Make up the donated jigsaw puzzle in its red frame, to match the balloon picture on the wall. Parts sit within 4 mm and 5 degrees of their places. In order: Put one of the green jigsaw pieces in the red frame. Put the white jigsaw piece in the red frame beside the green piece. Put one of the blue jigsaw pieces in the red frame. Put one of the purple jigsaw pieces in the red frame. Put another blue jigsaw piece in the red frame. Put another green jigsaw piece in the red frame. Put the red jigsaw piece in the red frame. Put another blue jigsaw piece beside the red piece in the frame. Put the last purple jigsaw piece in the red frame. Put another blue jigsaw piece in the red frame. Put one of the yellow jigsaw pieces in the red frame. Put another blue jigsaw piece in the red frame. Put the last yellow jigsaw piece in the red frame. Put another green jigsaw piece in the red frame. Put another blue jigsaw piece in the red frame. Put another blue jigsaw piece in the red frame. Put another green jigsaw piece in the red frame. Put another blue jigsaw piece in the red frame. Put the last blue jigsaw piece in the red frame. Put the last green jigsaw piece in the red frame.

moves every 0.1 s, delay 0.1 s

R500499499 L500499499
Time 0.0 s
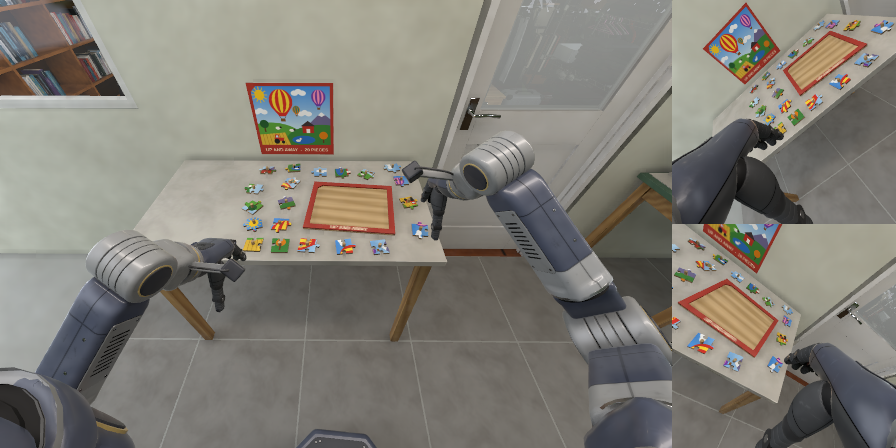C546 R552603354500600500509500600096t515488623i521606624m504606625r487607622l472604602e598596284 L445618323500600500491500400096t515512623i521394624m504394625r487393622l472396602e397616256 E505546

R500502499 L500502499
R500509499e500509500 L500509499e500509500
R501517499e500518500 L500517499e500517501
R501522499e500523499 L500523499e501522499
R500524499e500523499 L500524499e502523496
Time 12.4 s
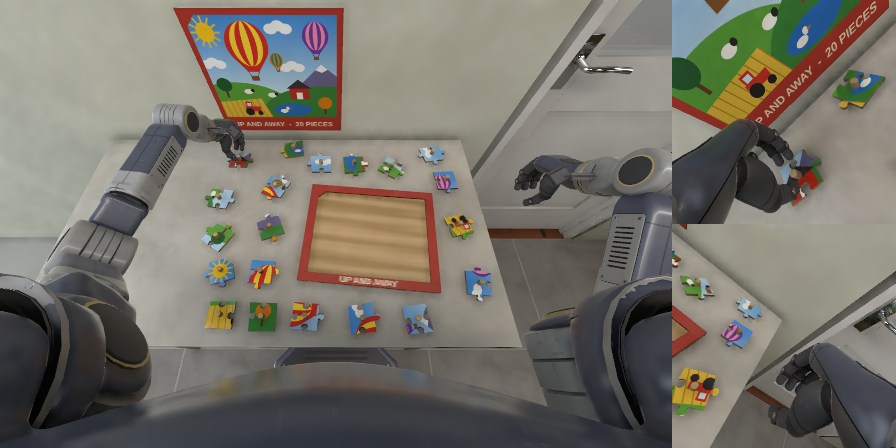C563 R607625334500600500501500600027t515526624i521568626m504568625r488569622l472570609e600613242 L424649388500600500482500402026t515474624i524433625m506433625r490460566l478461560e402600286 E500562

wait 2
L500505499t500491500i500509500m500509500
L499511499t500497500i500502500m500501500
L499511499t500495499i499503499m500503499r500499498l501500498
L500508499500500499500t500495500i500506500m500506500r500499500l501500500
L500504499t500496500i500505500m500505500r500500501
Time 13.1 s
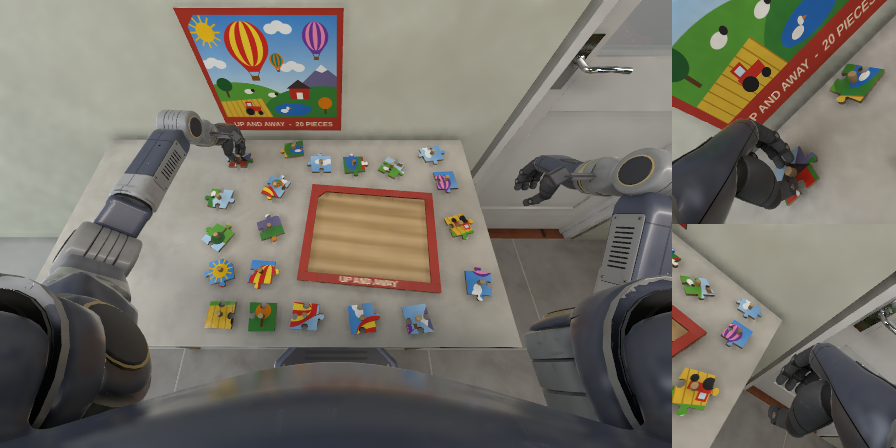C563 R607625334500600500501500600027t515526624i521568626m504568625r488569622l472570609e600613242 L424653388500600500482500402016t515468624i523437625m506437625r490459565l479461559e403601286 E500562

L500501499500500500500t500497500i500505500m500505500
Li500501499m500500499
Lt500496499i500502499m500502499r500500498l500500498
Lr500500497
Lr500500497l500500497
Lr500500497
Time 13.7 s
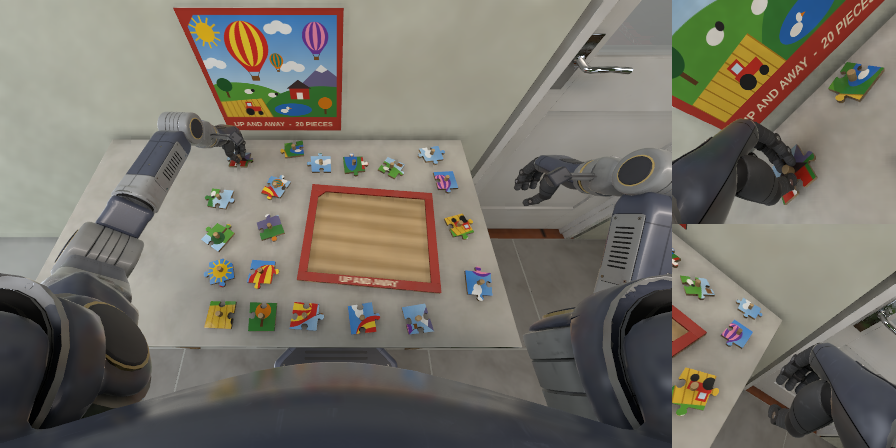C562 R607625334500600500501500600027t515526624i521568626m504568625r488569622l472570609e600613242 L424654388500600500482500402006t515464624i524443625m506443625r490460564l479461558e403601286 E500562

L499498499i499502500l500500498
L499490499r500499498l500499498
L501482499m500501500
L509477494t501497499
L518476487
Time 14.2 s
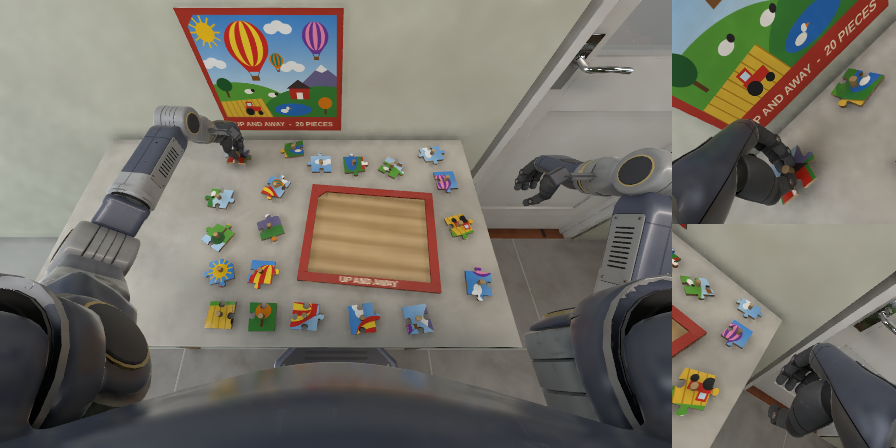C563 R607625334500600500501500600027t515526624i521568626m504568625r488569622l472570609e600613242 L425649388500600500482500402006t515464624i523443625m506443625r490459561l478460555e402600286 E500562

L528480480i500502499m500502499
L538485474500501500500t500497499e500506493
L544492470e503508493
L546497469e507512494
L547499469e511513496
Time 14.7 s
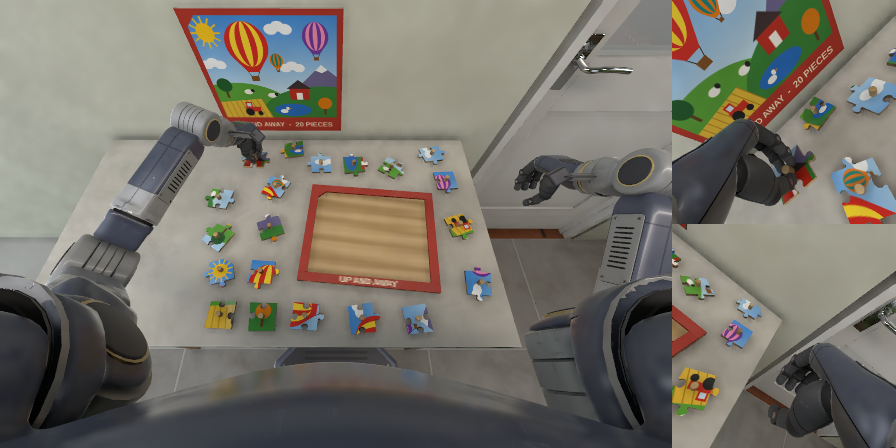C562 R607626334500600500501500600027t515526624i521568626m504568625r488569622l472570609e600613242 L444641375500600500482500402005t515464624i524444625m506444625r490459561l478460555e402603282 E500562

L547500469499501500500e512512498
L547500468e514510500
L547500468e515510502
L546499469e517509504
L546499468500501500500e519508506
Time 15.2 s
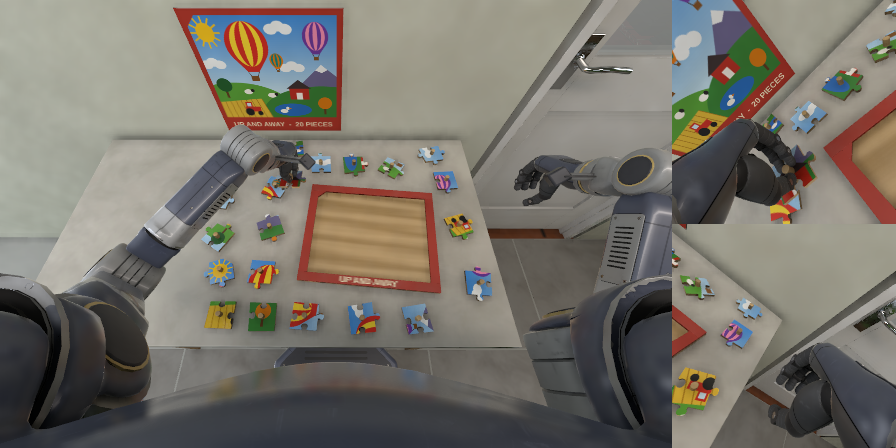C562 R607626334500600500501500600027t515526624i521568626m504568625r488569622l472570609e600613243 L471641357500600500481500402005t515464624i524444625m506444625r490459561l478460555e409610280 E500562

L547500468e520506508
L547500469e523505511
L547499469e525504512
L546499468499501500500e527502514
L546500468e530501514
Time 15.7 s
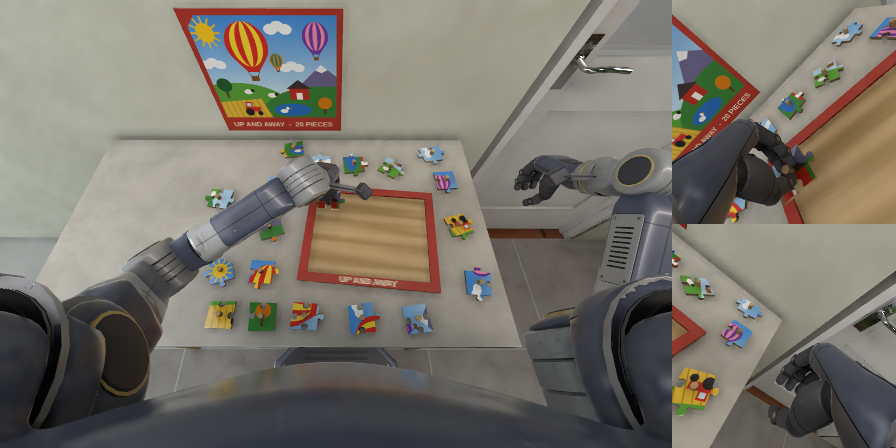C562 R607626334500600500501500600027t515526624i521568626m504568625r488569622l472570609e600613243 L497640340500600500480500402005t515464624i524444625m506444625r490459561l478460555e421614285 E500562

L546500469500501500500e533499514
L546499469e535498514
L546499469e538496513
L543501471e538496510
L539504473500501499500e535496506
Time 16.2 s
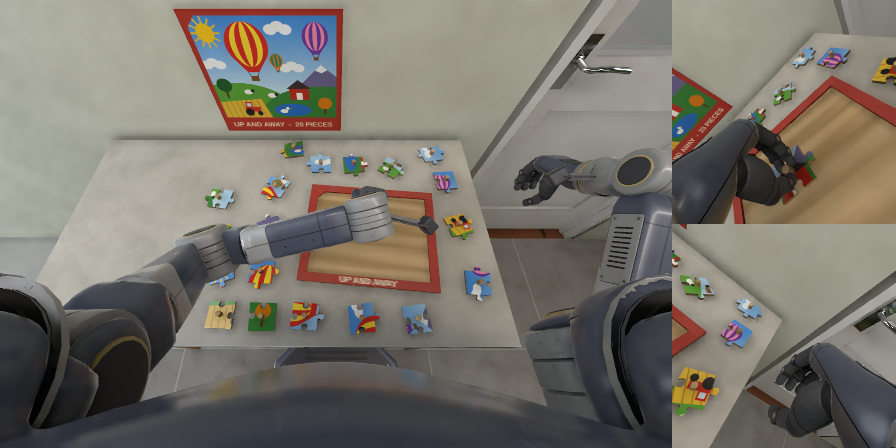C562 R607626334500600500501500600027t515526624i521568626m504568625r488569622l472570609e599613243 L523641323499600500479499402005t515464624i524444625m506444625r490459561l478460555e440613293 E500562

R499499499 L529506479e526497502
L518508486
L508513493
L501516497
L499510499
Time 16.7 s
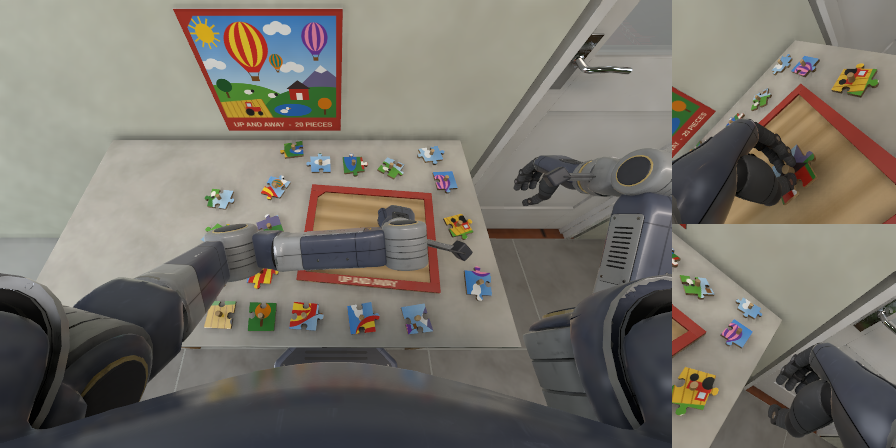C562 R607626334500600500501500600027t515526624i521568626m504568625r488569622l472570609e599613243 L535646315500600499478499402005t515464624i524444625m506444625r490459561l478460555e452612293 E500562

L499504500
hold
hold
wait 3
L498499499
hold
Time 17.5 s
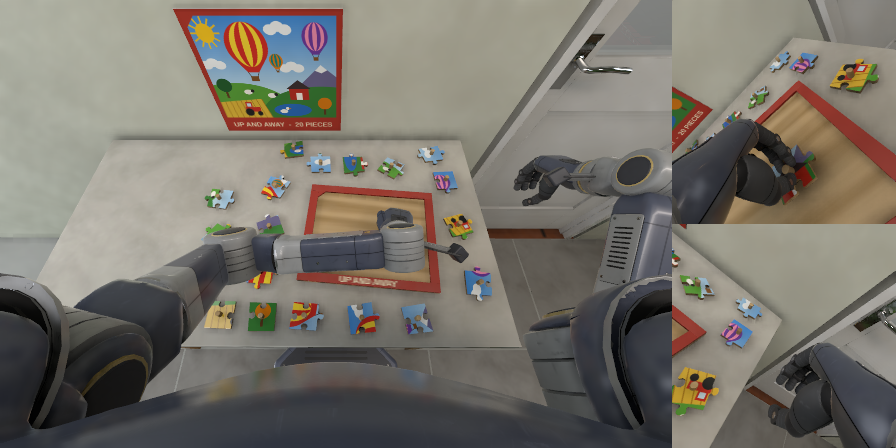C562 R607626334500600500501500600027t515526624i521568626m504568625r488569622l472570609e599613243 L535648315500600499478500402005t515464624i524444625m506444625r490459561l478460555e451614292 E500562

hold
hold
L499500498501499499500
L500501497502499498500
L500503498
L499503499
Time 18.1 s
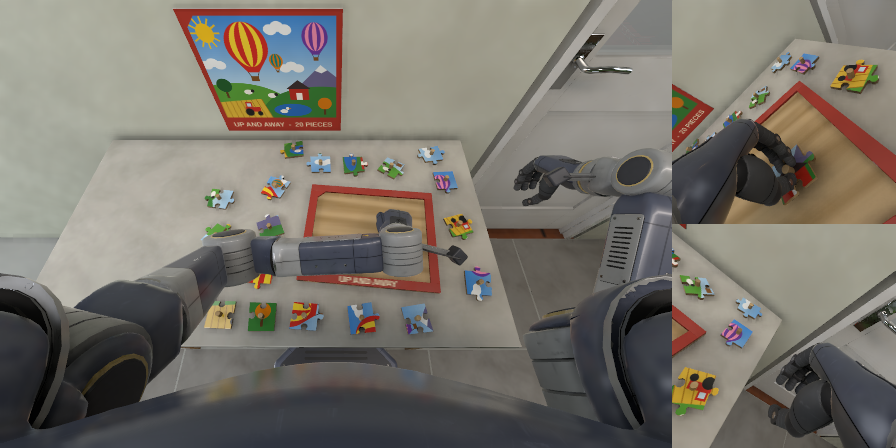C562 R607626334500600500501500600027t515526624i521568626m504568625r488569622l472570609e599613243 L535649315502600501479501402005t515464624i524444625m506444625r490459561l478460555e451614291 E500562

L499505499
L499506499
L499505499
L499503499
L499502499
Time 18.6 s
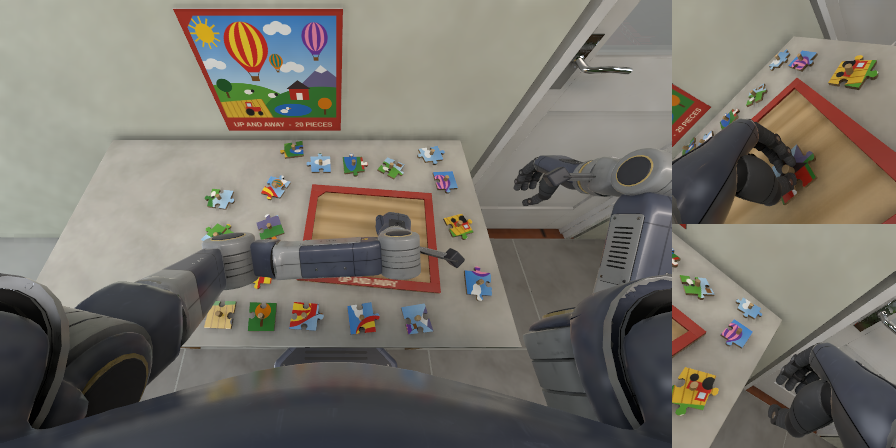C562 R607626334500600500501500600027t515526624i521568626m504568625r488569622l472570609e599613243 L535652315502600501479501402005t515464624i524444625m506444625r490459561l478460555e450615290 E500562

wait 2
L499499500t500498500m500501500
Lt500499500i500501500
L499498499t500501500i500499500m500499500
Lt500502500i500498500m500497500
L499498499t500503500i500496500m500496500
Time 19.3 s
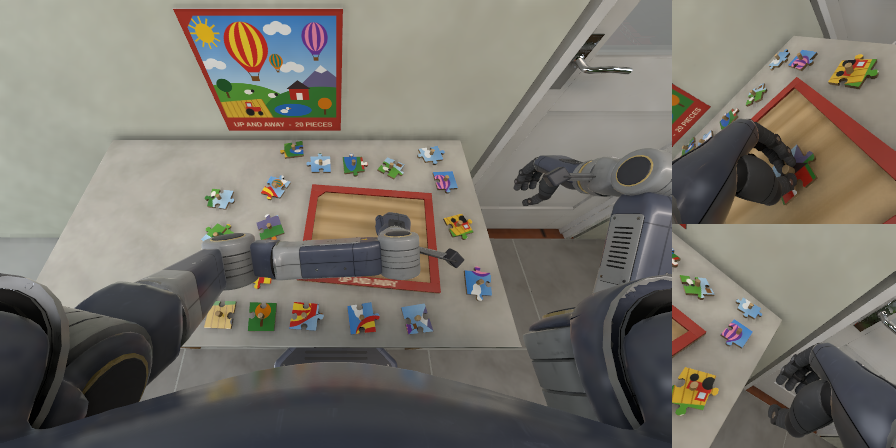C562 R607626334500600500501500600027t515526624i521568626m504568625r488569622l472570609e599613243 L535652315502600501479501402006t515465624i524443625m506443625r490459561l478460555e450615290 E500562

L499495499t500504500i500495500m500495500
L499488499t500507500i500492500m500492500r500500502l500500502
L497483500t500506500i500493500e501494508
L489480503500503500500r500500502
L478481506500506500500t500502500r500500502l500500502
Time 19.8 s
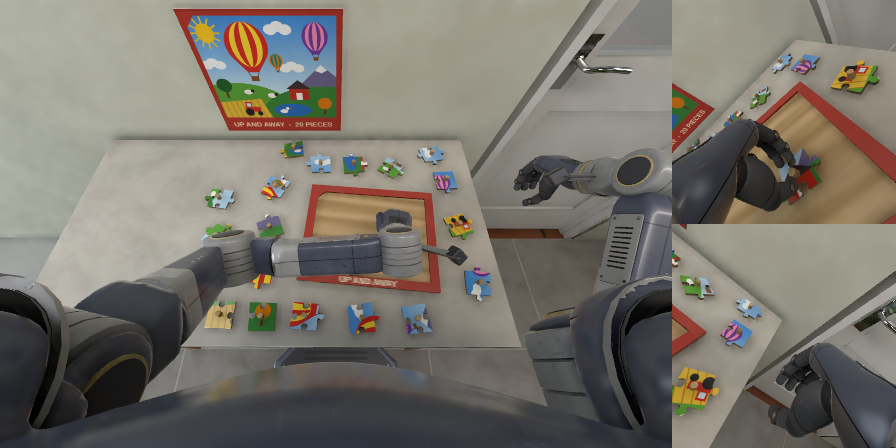C562 R607626334500600500501500600027t515526624i521568626m504568625r488569622l472570609e599613243 L535647315502600501479502402022t515472624i524435625m506434625r490459562l478460556e451614292 E500562

L464488510500510500500r500500502
L453496513500513501500m500499500r500500502e448505486
L447500515500515500500l500501501e442502481
L445500516499516500500r500501501e441498476
L443500517499516501500e443492474
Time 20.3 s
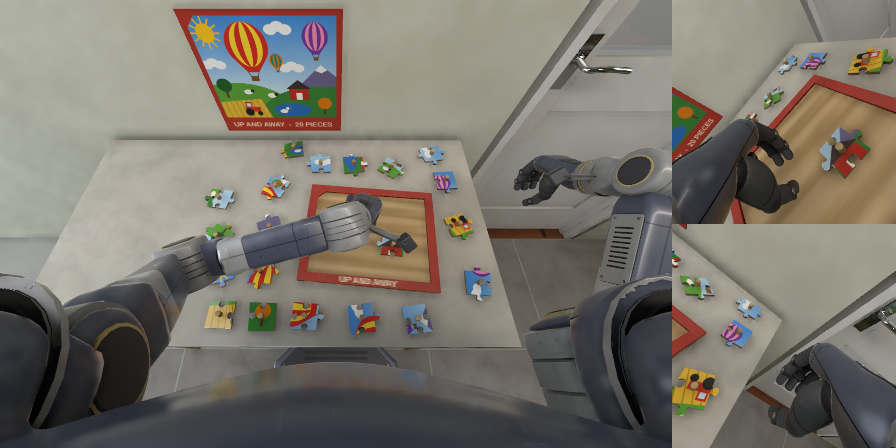C562 R607626334500600500501500600027t515526624i521568626m504568625r488569622l472570609e600613243 L514642322502600501459502409026t515473624i524433625m506433625r490459565l478460559e427615286 E500562

L443499517500516501500l501501501e445484476
L442499517500516500500e448478478
L442500517500516500500
L442500517500515501500
L443499517500516501500
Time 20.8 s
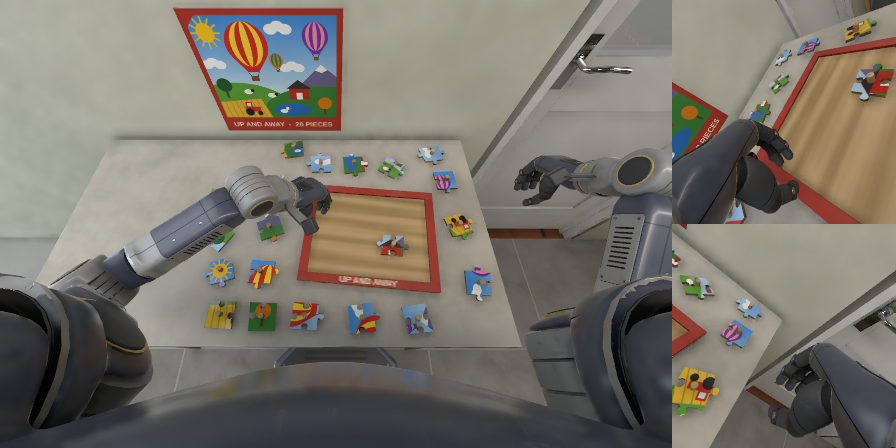C562 R607626334500600500501500600027t515526624i521568626m504568625r488569622l472570609e600613243 L483642331502600500433501426026t515473624i524433625m506432625r490460566l479461560e398606273 E500562

L443499517499516500500
L443500517499516500500
L444500516500516500500
L445499516500517500500
L445499516500517501500
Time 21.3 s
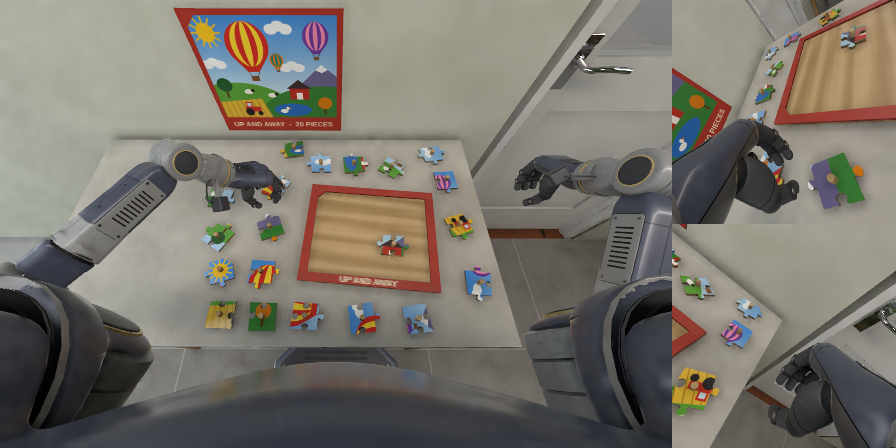C562 R607626334500600500501500600027t515526624i521568626m504568625r488569622l472570609e600613243 L451642341501600500414500449026t515473624i524433625m506432625r490460566l479461560e385594266 E500562

L445500517500516501500
L448505516500515500500e501489517
L454511513501514500500e503490520
L465514510501511501500
L477514506500507501500
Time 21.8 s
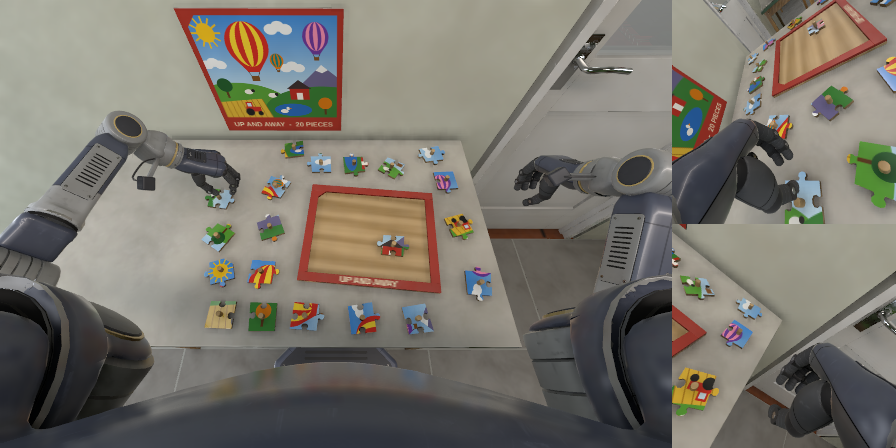C562 R607626334500600500501500600027t515526624i521568626m504568625r488569622l472570609e600613242 L422645350501600500403501477026t515473624i524433625m506432625r490460566l479461560e385589272 E500562

L488508502
L497502500500501501500
hold
hold
hold
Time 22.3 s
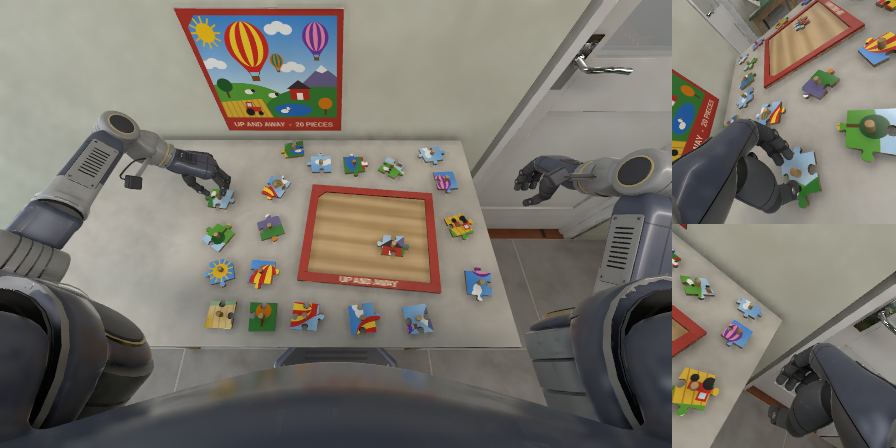C562 R607626334500600500501500600027t515526624i521568626m504568625r488569622l472570609e600613242 L416649352500600500401500483026t515473624i524433625m506432625r490460566l479461560e387588276 E500562

hold
hold
hold
L501500499
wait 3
Le503505501
Le508514500
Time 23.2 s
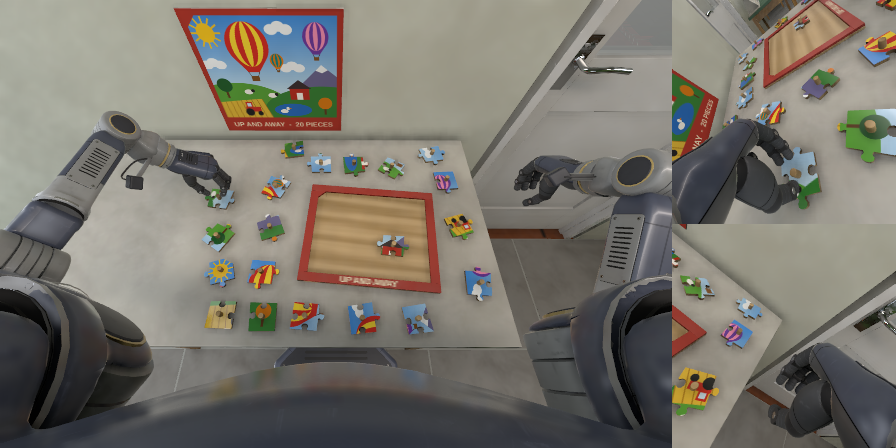C562 R607626334500600500501500600027t515526624i521568626m504568625r488569622l472570609e600613242 L416649352500600500401500483026t515473624i524433625m506432625r490460566l479461560e387588276 E500562

L500499499e512519500
Le514520501
Le515520502
Le516518503
Le517517504
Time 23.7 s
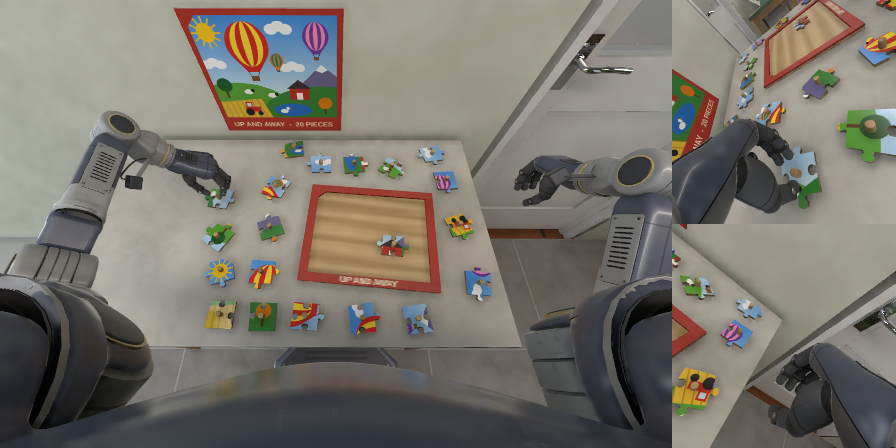C562 R607626334500600500501500600027t515526624i521568626m504568625r488569622l472570609e600613242 L416648352500600500401500483026t515473624i524433625m506432625r490460566l479461560e393598276 E500562

Le517515505
Le517514505
Le518513506
Le519511507
Le518509507
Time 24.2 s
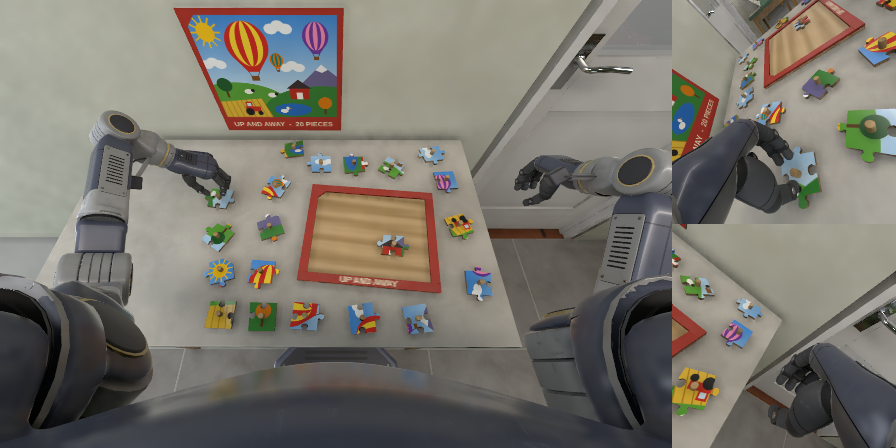C562 R607625334500600500501500600027t515526624i521568626m504568625r488569622l472570609e600613243 L416648352500600500401500483026t515473624i524433625m506432625r490460566l479461560e402607278 E500562

Le513506506
hold
hold
L500506499501500500500t500499500
L500512500t500490500i500509500m500509500
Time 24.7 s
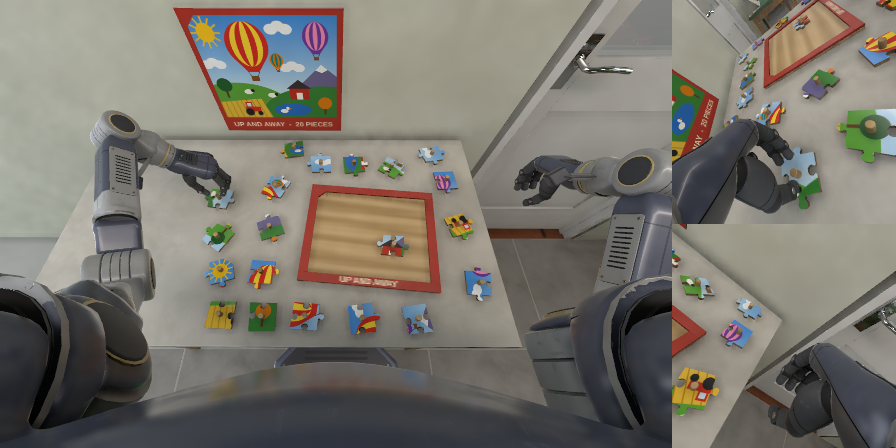C562 R607626334500600500501500600027t515526624i521568626m504568625r488569622l472570609e600613242 L416649352500600500401500483026t515473624i524433625m506432625r490460566l479461560e408610280 E500562

L500511500t500489500i500511500m500511500
L500508499t501499500i500501500m501500500
Lt501496499i499501500m500501500r500499498l500499498
L500501499t501500500r500499500l500499500
Lt500495499i500504499m500505499r500500499l500500499
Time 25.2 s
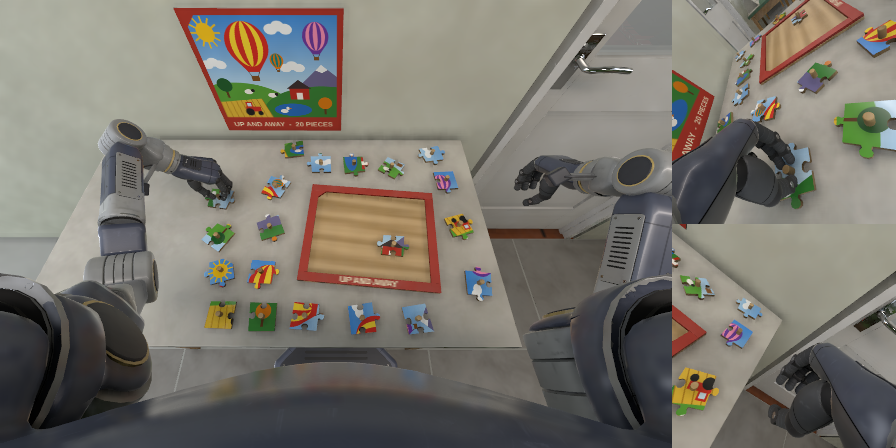C563 R607626334500600500501500600027t515526624i521568626m504568625r488569622l472570609e600613242 L416654352500600500401500483013t515466624i524439625m506438625r490460565l479461559e409611279 E500562

Li500503499r500500498l500500498
Lr500500497
Lr500500497l500500497
Lr500499498l500499498
L500498499
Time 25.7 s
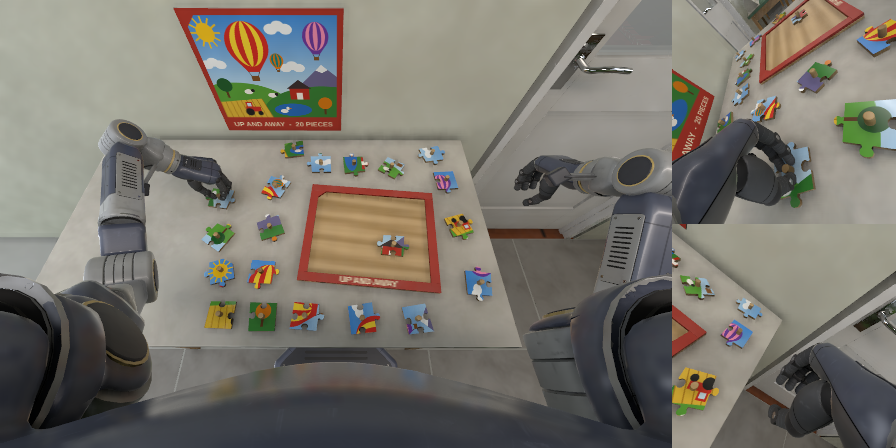C562 R607626334500600500501500600027t515526624i521568626m504568625r488569622l472570609e600613242 L416654352500600500401500483006t515463624i524442625m506442624r490460562l478461557e409611279 E500562

L500490499
L502482499
L510478495500496500500
L520477491500491500500
L533480487500485499500
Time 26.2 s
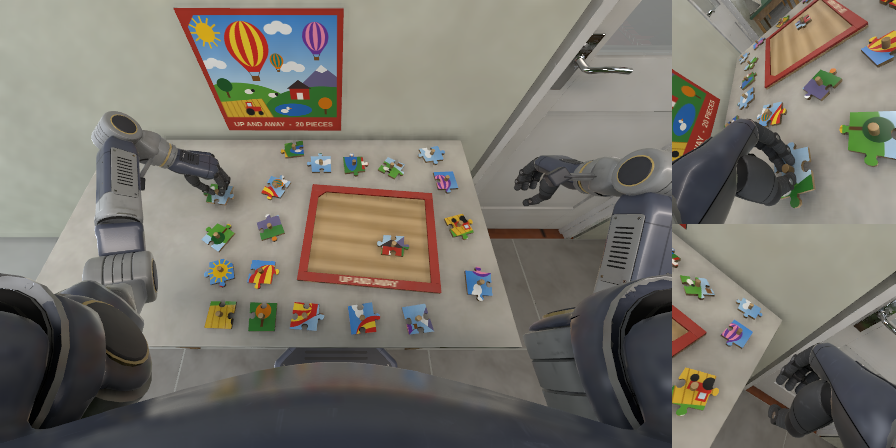C563 R607626334500600500501500600027t515526624i521568626m504568625r488569622l472570609e600613242 L418647352500600501402500481006t515463624i524442625m506442624r490459561l478460555e409611278 E500562

L545485484500481499500r500500499
L551492482500478500500
L554498481500477500500t501499500
L555500480500476499500
L555499481500476499500
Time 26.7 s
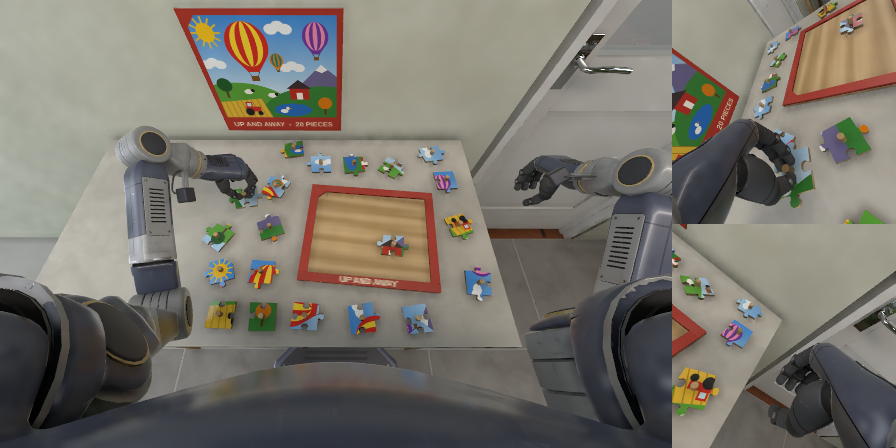C562 R607626334500600500501500600027t515526624i521568626m504568625r488569622l472570609e600613243 L442641343500600501415500447006t515463624i524442625m506442624r490459560l478460555e423625265 E500562

L555499481500477500500t500498499
L555500480500477500500
L554499480500476499500
L554499480500476499500i500502500
L554500481500476500500
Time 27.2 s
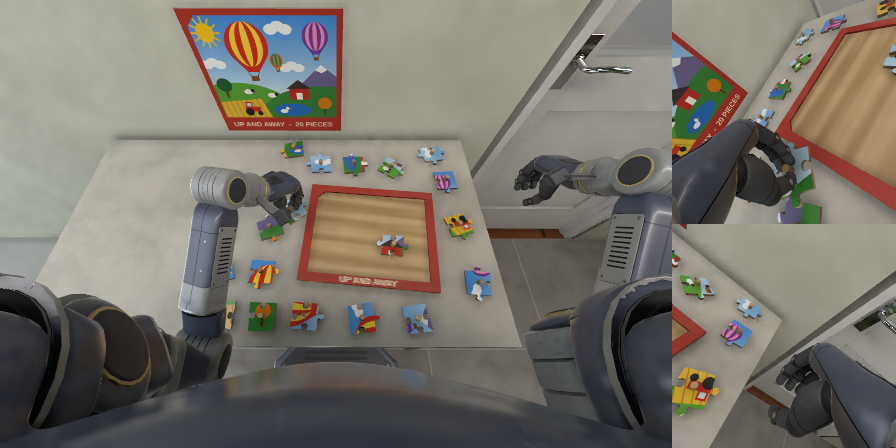C562 R607626334500600500501500600027t515526624i521568626m504568625r488569622l472570609e600613243 L473641333500600500448500415006t516463623i524442625m506442624r490459560l478460555e439631249 E500562

L554500481500476500500
L553500481500476500500
L553500482500476499500
L550501483500477499500e520486555
L545503484500480499500
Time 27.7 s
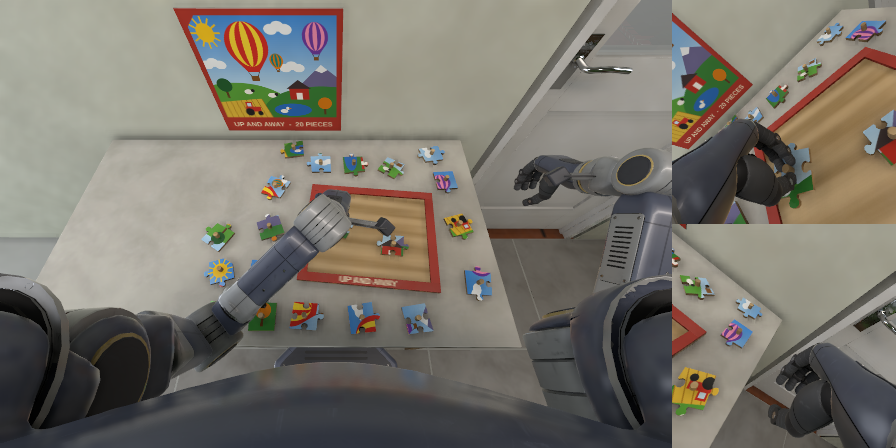C562 R607626334500600500501500600027t515526624i521568626m504568625r488569622l472570609e600613243 L504641322500600500491500400006t515463623i524442625m506442624r490459560l478460555e442629262 E500562

L534506487500485499500
L522508490500490499500
L510512494500495499500
L502515498
L499511500
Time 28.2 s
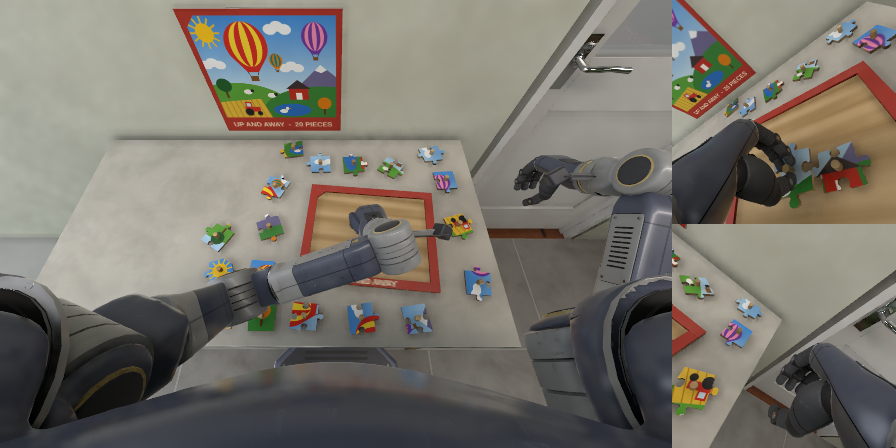C562 R607626334500600500501500600027t515526624i521568626m504568625r488569622l472570609e599613243 L520645317500600501516501401006t515463623i524442625m506442624r490459560l478460555e453624275 E500562

L499504500500500500500
L499501499
hold
hold
hold
